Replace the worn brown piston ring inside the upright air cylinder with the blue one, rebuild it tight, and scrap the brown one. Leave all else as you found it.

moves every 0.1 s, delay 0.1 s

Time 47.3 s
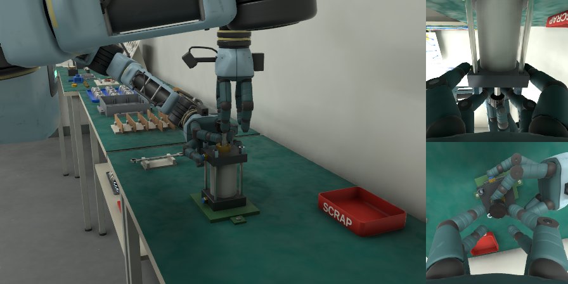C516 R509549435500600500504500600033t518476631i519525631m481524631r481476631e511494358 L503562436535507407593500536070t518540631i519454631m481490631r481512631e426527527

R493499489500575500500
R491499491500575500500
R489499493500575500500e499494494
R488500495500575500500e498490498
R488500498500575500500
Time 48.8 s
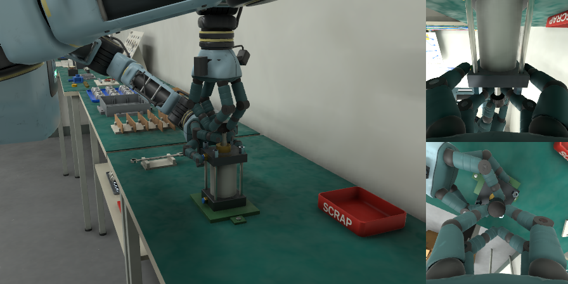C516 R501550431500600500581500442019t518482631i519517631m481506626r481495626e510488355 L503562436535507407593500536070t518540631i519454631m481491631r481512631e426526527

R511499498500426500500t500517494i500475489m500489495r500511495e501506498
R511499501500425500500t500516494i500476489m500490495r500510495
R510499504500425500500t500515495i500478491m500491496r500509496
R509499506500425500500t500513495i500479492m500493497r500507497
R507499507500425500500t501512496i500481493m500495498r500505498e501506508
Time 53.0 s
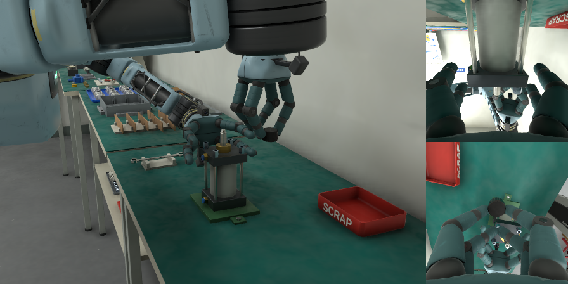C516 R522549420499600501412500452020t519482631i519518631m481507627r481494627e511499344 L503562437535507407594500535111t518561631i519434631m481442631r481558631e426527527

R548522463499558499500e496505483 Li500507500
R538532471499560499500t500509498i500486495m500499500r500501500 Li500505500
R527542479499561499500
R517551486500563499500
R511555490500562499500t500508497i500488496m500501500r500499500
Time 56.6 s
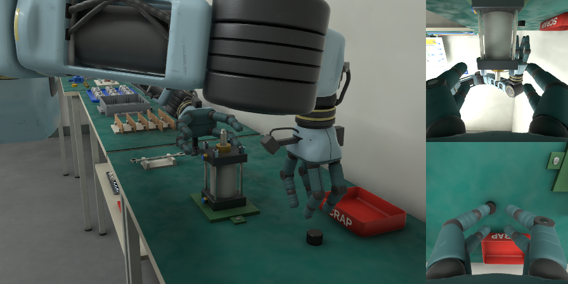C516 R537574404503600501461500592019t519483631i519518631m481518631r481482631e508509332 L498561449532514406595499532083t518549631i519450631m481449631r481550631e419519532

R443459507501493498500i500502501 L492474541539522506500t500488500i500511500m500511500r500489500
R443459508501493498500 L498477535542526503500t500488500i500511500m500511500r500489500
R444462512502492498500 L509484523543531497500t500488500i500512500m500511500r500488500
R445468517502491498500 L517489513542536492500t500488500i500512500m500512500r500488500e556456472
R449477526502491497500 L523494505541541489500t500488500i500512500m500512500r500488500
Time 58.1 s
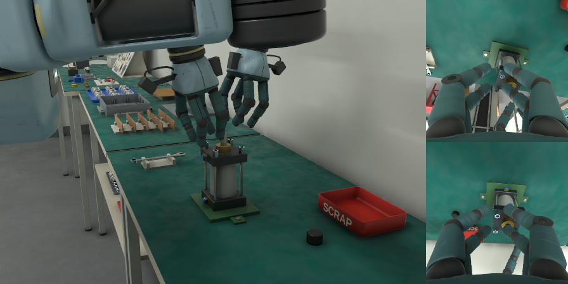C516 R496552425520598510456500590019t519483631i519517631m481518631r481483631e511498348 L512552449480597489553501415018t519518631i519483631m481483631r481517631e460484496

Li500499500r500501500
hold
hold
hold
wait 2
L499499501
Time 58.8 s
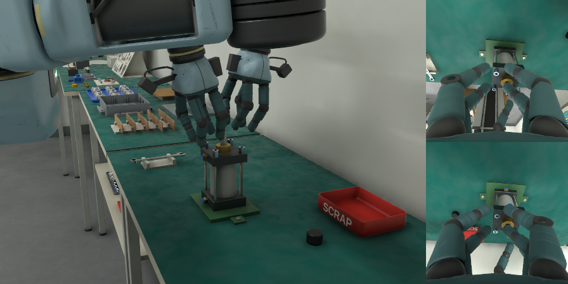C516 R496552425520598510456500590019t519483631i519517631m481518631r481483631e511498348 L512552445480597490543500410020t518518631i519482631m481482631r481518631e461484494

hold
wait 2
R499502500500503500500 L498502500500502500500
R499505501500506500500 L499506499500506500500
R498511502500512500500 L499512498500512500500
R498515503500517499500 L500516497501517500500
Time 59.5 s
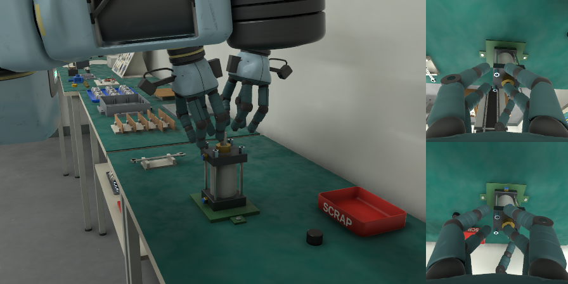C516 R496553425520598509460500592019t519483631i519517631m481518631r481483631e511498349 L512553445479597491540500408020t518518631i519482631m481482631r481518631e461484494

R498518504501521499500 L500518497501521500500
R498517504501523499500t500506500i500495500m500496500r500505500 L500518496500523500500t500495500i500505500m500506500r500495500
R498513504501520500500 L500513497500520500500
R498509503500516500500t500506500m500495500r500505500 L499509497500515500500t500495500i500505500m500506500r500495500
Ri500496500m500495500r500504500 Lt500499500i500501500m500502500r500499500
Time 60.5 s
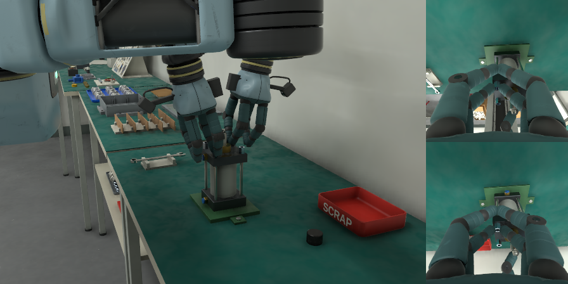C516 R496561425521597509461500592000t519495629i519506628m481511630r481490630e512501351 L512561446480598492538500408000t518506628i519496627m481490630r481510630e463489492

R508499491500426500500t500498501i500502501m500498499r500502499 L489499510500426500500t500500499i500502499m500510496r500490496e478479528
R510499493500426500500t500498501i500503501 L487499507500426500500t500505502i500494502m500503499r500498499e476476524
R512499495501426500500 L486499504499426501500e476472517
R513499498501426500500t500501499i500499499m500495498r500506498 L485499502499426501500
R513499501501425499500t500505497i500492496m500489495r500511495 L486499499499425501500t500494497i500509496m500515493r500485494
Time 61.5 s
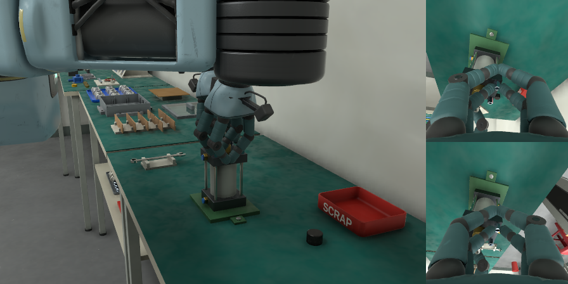C516 R503561423486597518420500440000t519494629i519506629m481511630r481490630e509505337 L505561448514597482580500559000t518507628i519496627m481490630r481510630e448466499

R495499498500525500500t500489502i500511502m500504501r500495500e498495493 L503499502500525501500t500511503i500486504m500495500r500505500e503506504
R491500496500548500500m500505501r500494500e497493490 L507499504500548500500t500512503i500485504m500493501r500506501e511533519
R487500497500564500500m500505501r500495501 L511499503500565500500t500508503m500493501r500506501e516543519
R485500499500571500500i500503501m500503501r500497501 L512500503499571500500i500494502m500496501e520547512
R486499502500574500500 L512500501499573500500i500498501m500499501r500501501
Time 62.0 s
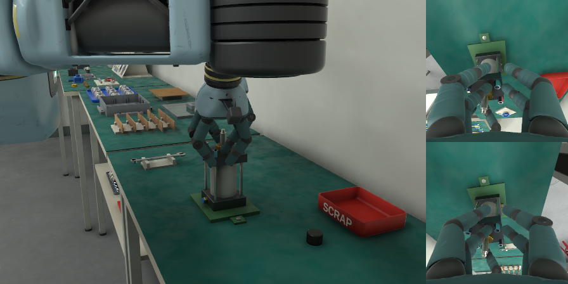C516 R501561422497597522401500488017t519483631i519516630m481516631r481484631e508503334 L507561448502598478599500511020t518518631i519483630m481484631r481516631e451473503

R486499504500575500500 L512500497499574500500t500499500i500500501
R487499506501575500500 L510500493499574500500i500501500m500501500r500499500
R489499509501574500500t500505500i500495500m500494500r500505500 L509500490500574499500t500495500i500504500m500506500r500494500
R491499511501574500500e507498546 L506500488499574499500i500505500
R493500512500570500500t500505500i500495500m500494500r500505500e505497546 L504500488500570499500t500495500i500505500m500506500r500495500
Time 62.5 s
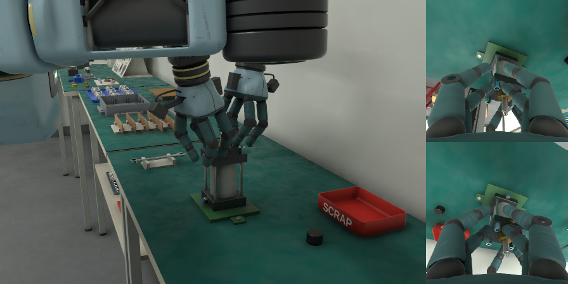C516 R496561424518597513442500581013t519485631i519515631m481515631r481485631e511501343 L512561447481597488558501419016t518516631i519483631m481486632r481514631e460487497

R495500509500550500500t500502499i500497499m500495498r500504499e502498534 L502500491500550500500t500495500i500505500
R497499503500522499500t500508496i500487494m500486493r500514494e501499513 L500499496500522500500t500497499i500504499m500506498r500494498
R500499496501485500500t500513493i500479489m500477487r500523488 L498499503500485500500t500494497i500511495m500513494r500487494e497496505
R502499491501455500500t500513494i500480489m500476487r500523487 L496499508500455499500t500499500i500502500m500502499r500498499
R504499489500436500500t500507496i500488493m500480489r500519489 L493499511500436499500
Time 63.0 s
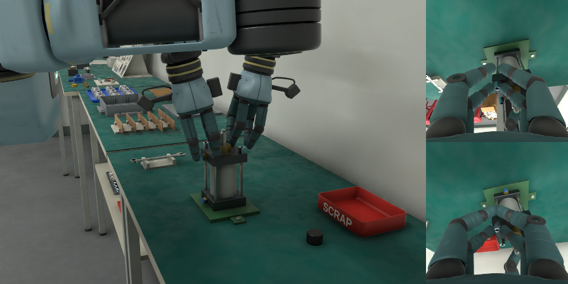C516 R496561426522597505478500598000t519493628i519505628m481510630r481490630e512501354 L512561445478597496521501402000t518508630i519493629m481490631r481511631e464490490

R506499489500428499500t500501500i500498499m500489495r500510496 L491499511500428500500i500497502r500498499
R509499490500426500500t500495502i500506502m500497499r500501499 L489499509500426500500r500497499e477481530
R511499492500426500500t500495502i500506502 L487499507500425500500r500496499e476476524
R512499495500426500500 L486499504499425500500m500503499e476470517
R512499498501426499500t500505497i500492496m500486493r500513494 L485499502499425501500r500496499
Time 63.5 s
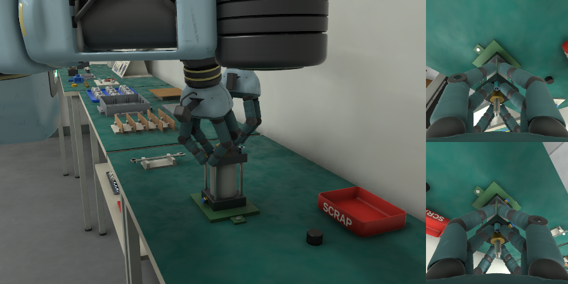C516 R499561422506598521405499533004t519489630i519509629m481512631r481489630e509502337 L509561448493598480595500468003t518510631i519491631m481488632r481512631e456483502

R513499501501425499500t500514493i500480489m500474486r500524487 L485499498499426501500r500495499
R512499503501429500500t500520489i500472481m500466477r500533478 L487499496499430501500m500504499
R508498503501450500500t500514492i500479486m500469480r500529481 L490499496500450500500
Rt500510495i500484490m500474485r500525486 Lt500506500i500494500m500498499r500501498
Rt500504498i500491495m500481490r500518491 L498499500500491501500i500493500m500497498r500502498
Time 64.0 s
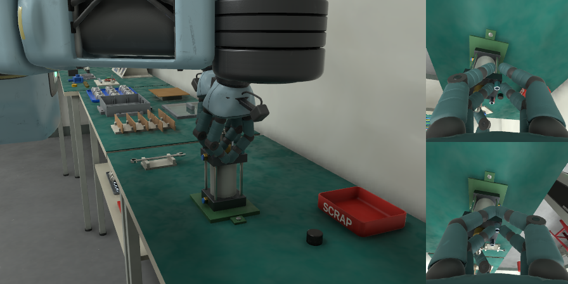C516 R503561423486597518418499443000t519494627i519504627m481510630r481490630e509504336 L505561448513597482582500557004t518510631i519490631m481488632r481512632e448467501

R499499499500503499500t500495501i500505501m500495497r500505497 L499499501500503501500m500496498r500502498
R495499497500525499500t500488503i500514504m500505500r500495501e498494493 L503499502500525500500m500497499r500502499e501505504
R491499496500548499500t500489503i500515504m500506500r500494501e496492489 L507500503500548500500t500501500m500498501r500503500e510531516
R487499496500564500500m500506501r500493502e497492491 L511500502500565500500r500502501
R485499498500571500500t500498501i500505502m500503501r500496501 L513500502500571500500
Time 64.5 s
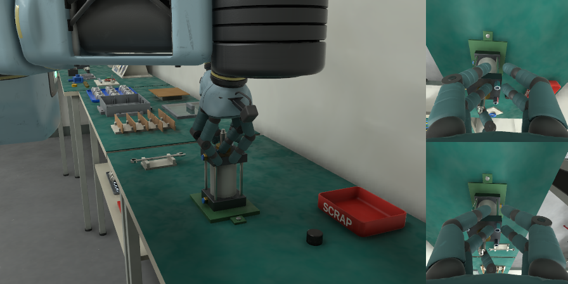C516 R502561422493597521405500469017t519483630i519516630m481515630r481486631e509503335 L506561448507598479595500531016t518516631i519484631m481484630r481515630e449469501

R486499502500573500500i500501501 L513500501499573500500r500501501
R486499504500574500500t500501500r500500499 L511500497499574500500
R487500507501575500500i500499500r500501500 L510500493499574500500
R489500509501575500500t500504500i500496500m500495500r500505500e508494542 L508500490499574499500t500495500i500504500m500505500r500495500
R491500511501575500500i500495500 L506500489500574499500
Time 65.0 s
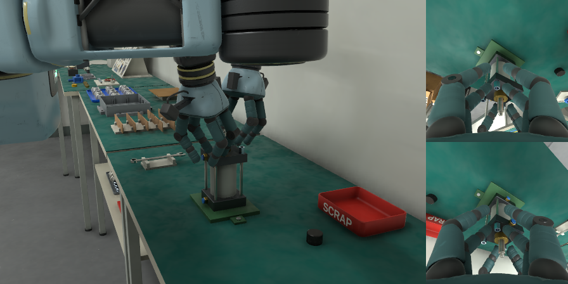C516 R497561423515597516426500567020t519482631i519518631m481517631r481484631e510501340 L511561447484597484574501433016t518516631i519484631m481484631r481516631e458485500

R493499511500570500500t500504500m500494500r500505500 L504500488500570499500t500495500i500504500m500505500r500495500e517510467
R495499508500550499500t500505500i500495500r500504500 L502499492500550500500t500499500i500501500m500502500r500499500
R497499504500522499500t500501500i500499499m500498499r500502499 L500499496500522500500t500496498i500507498m500508497r500492497
R500499497501485500500t500505497i500491496m500490495r500510495 L498499503500485500500t500492496i500514494m500515493r500485493
R502499492501455500500t500510495i500482491m500480490r500519490 L496499508500455499500t500490495i500516492m500518491r500481491
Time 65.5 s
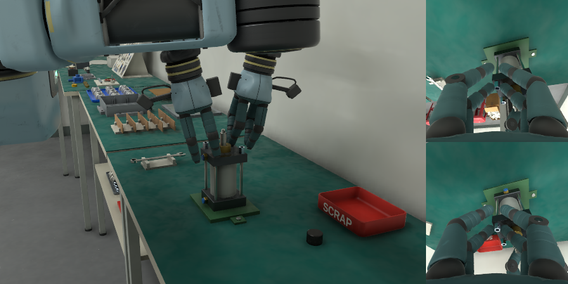C516 R495561426523597502489500599008t519488631i519512631m481512631r481488631e512500355 L513561444477597498511501401003t518509630i519490630m481489631r481512631e465490489

R504499489500436500500t500514493i500477488m500474486r500525486 L494499511500436499500m500516492
R506499489500428500500t500514493i500478487m500471482r500529483 L491499511500428500500t500499500i500501500m500507497r500492497e480484531
R508499490500426500500t500507496i500488493m500478488r500521489 L489499509500426500500t500504502i500495502m500502499r500497499
R510499492500426500500t500500499i500498499m500488495r500512495e491501466 L487499507500425500500
R512499495501426499500t500494502i500507502m500497499r500502499 L486499504499425500500t500503501
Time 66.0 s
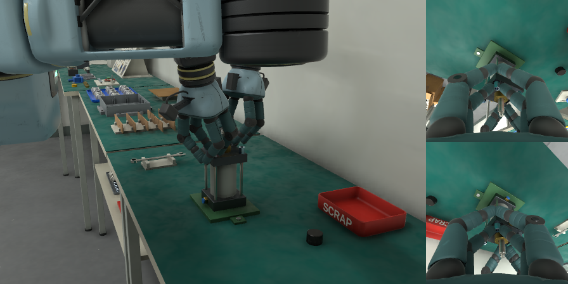C516 R498561423511598519415499552000t519492628i519503627m481511631r481490630e510501340 L510561448489598482586500448000t518508630i519492629m481488631r481511631e458485500

R512499498501425499500i500507502r500503499 L485499502499426501500t500496498i500505497m500510495r500490495e478468509
R513499501501425500500i500506502 L485499498499426501500t500491495i500513493m500518491r500483491
R512499503500429500500t500507497i500490495m500483492r500517492 L486499496499430501500t500489494i500516491m500521489r500479489
R508499503500450499500t500518491i500475485m500470481r500530482 L490499497500450500500t500493497i500511495m500518492r500483492
R503499502501473499500t500521488i500471480m500465475r500534476 Lt500498499i500504498m500512495r500488495
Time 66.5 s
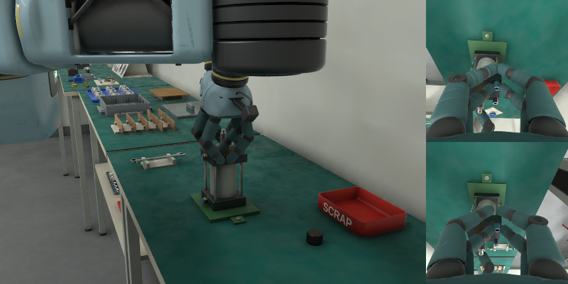C516 R503561423488597519412499452000t519491628i519505627m481511631r481490630e509503335 L505561448511597480588500548000t518506628i519495627m481490630r481510630e449471503

R500499500501491499500t500511494i500484489m500473484r500526484 L498498500500491501500t500501500i500500499m500508496r500492496
R499499499500499500500t500499500i500501500m500491495r500508495 L499499500500499501500t500507502i500493502m500501499r500500499
Rt500490503i500514504m500504500r500495500 L499499500t500510503i500489504m500495501r500505501
Rt500489504i500516505m500506501r500493501 Lm500495501r500506501
Ri500513504m500507501r500493501 Lt500505501i500493502m500495501
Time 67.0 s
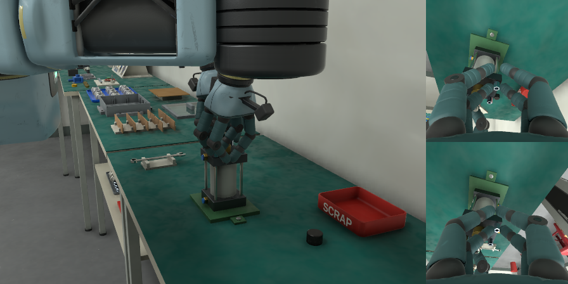C516 R503561423486597518420499440005t519487629i519509628m481512630r481488630e509503337 L505561448513598482580500560010t518514631i519488630m481486631r481513630e448467500

Rt500497501i500506502m500504501r500496501 Lm500498500
Rr500499500 Li500499500r500501500
Rt500501500 Lt500499500
R497499499500513499500m500499500 L501499501499513499500
R493500498500536498500i500499500 L505500502499536499500
R489500497500557498500e497495491 L509500503499557499500
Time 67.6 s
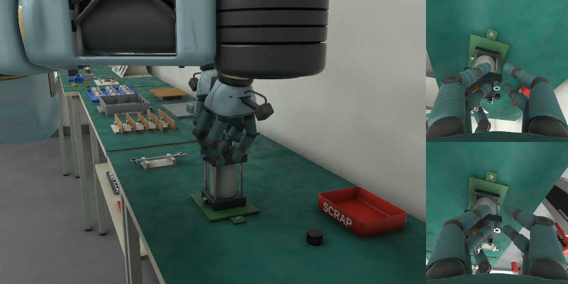C516 R503561423487597518418499443019t519483631i519518631m481517631r481483631e509503336 L505561448512598482582500557017t518516631i519483631m481484631r481516631e448467501

R486500499500569499500t500501500e499493498 L512500503500568500500
R485500500500573500500e502492507 L512500501500572500500
R486499503501574500500 L512500498500574500500
R486500505501574500500 L511500495499574500500
R488499508501575500500 L510500492499575500500e525523470
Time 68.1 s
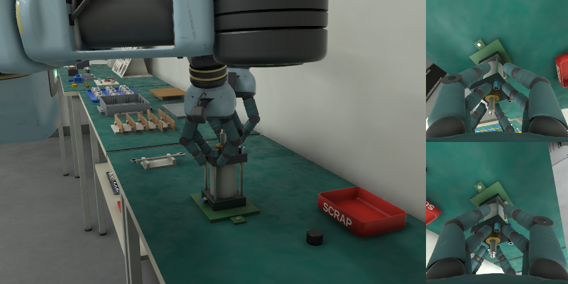C516 R499561422508598520405501531017t519484631i519517631m481516631r481483631e509501337 L509561448492597479595501470017t518516631i519483631m481484631r481516631e455482503

R490499510501575500500t500505500i500496500m500495500r500504500 L507500490499574499500t500495500i500505500m500505500r500495500e523517467
R492499512500575500500 L505500488499574499500e520513465
R494499510500561500500t500505500i500496500m500495500r500504500 L503499489499561499500t500495500i500505500r500495500
R496499506500537500500t500503500i500496500r500504500 L501499493500537500500t500498499i500503499m500503499r500497499
R499500500501503500500t500502499i500497499m500496498r500503499 L499499499500503500500t500493497i500512495m500512495r500488495
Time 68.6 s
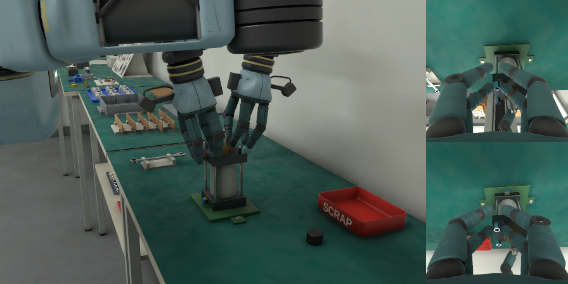C516 R496561426522598504479501598009t519488631i519514631m481512631r481487631e512500354 L513561445477597495522500402008t518511631i519487631m481487631r481513631e464490491

R501500494501469500500t500506497i500491496m500489495r500510496e498497480 L497499506500468500500t500488494i500520490m500520490r500479490
R503500490500444500500t500510495i500485493m500482491r500516492 L494499510500444499500t500488494i500519490m500521489r500479489
R505499489500431500500i500487494m500483492 L492499511500431499500t500493497i500510495m500517492r500484492
R507499490500427500500t500504498i500494497m500486494r500512495 L490499510500427500500t500501500i500500499m500507497r500493497e478482532
R510499491501426500500t500497501i500504501m500496498r500502499 L488499508500426501500t500504501i500495501m500502499r500498499e477478527
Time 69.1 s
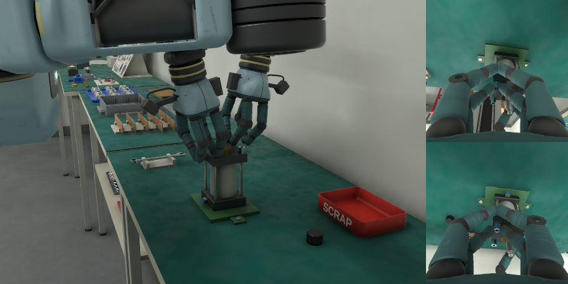C516 R496561424518598512444501583000t519494629i519506628m481510631r481489630e511500346 L512561446482597487557500418000t518506629i519495628m481490630r481510630e461488497

R511499494501426499500 L486499505500426501500t500504501i500495501r500498499e476473521
R513499496501425499500i500504501 L485499503500425500500e476469514
R513499500500425499500t500504498i500494498m500488495r500510496 L485499500499425500500t500495498i500507497m500513495r500488495e479465503
R513499502500425499500t500510495i500485493m500480490r500519491 L486499497499425500500t500486493i500520489m500524487r500477487e482459490
R510499503501439500500t500514493i500479488m500473485r500525486 L488499496499439501500t500481489i500528482m500532479r500468479
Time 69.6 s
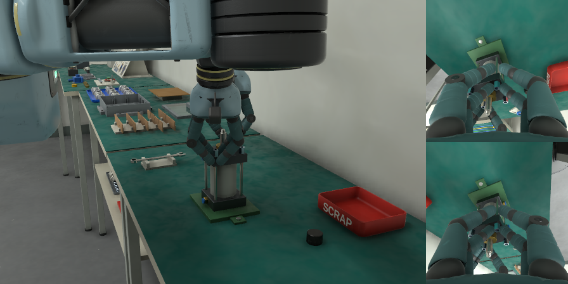C516 R501561422498598522400500491000t519492629i519509629m481511631r481489630e508502334 L507561448503597478599499510002t518509629i519491629m481489630r481511630e451476505

R506499503501462500500t500509496i500485492m500477488r500521489 L493499497499462501500t500487492i500520487m500528483r500472483
R502499501t500507496i500489493m500479489r500518490 L497499499500484501500t500490494i500516489m500525485r500475485
R500499500500496499500t500499500i500498498m500490495r500509496 Lt500499499i500505497m500513493r500487493
R497499499500514499500t500490502i500509502m500501499r500498500 L501499501500513500500t500509503i500490503m500499500r500501500
R493499497500537499500t500488503i500513504m500506501r500494501 L505499503500537500500t500512503i500485504m500494501r500506501
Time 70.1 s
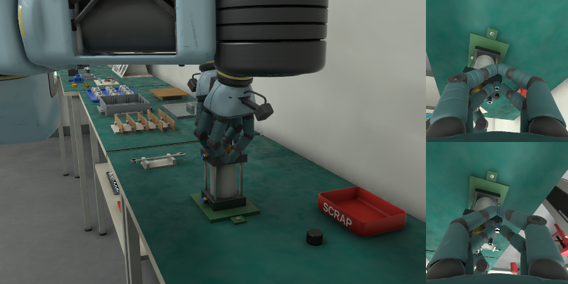C516 R503561423487597518420500440000t519494628i519506627m481510630r481490630e509503337 L505561448514597482580500560000t519507628i519496626m481490630r481510630e448467500

R489499496500558500500i500511503m500506500r500494501 L509499503500558500500m500494501r500507501
R486499497500569500500i500506502r500495501e498492497 L512499503500569500500i500492502m500494501
R485499500500573500500t500499500m500502500r500498500 L512500501499573500500t500501501m500498501r500502501e522538498
R486499503500574500500e505492518 L512500498499574500500i500500501e525532486
R487499505500574500500e508496529 L511499495499574500500m500501500e526525477
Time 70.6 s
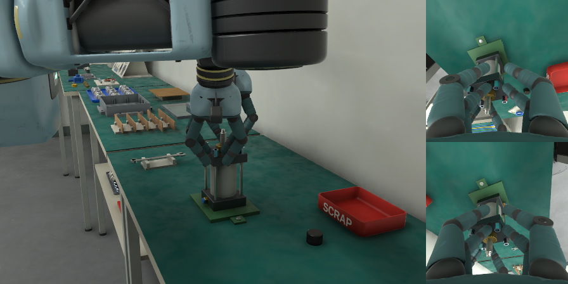C516 R500561422503598522401501510019t519482631i519517631m481517631r481484631e509501335 L508561448497597478600500490020t518518631i519482630m481483631r481517631e453480505

R488500507501574500500e508499537 L509500492499574500500t500499500e525523471
R490500510501574500500t500504500i500495500m500496500r500504500e507498544 L507500489499574499500t500495500i500504500m500506500r500494500e523519468
R492499512501574500500 L505500488499574499500i500504500e520514466
R494499511500561500500t500504500i500495500m500496500 L503500489500561499500t500495500i500505500m500505500e515510471
R496499506500538499500t500504500i500496500m500496500r500504500 L501499493500537500500t500496500i500505500m500501500
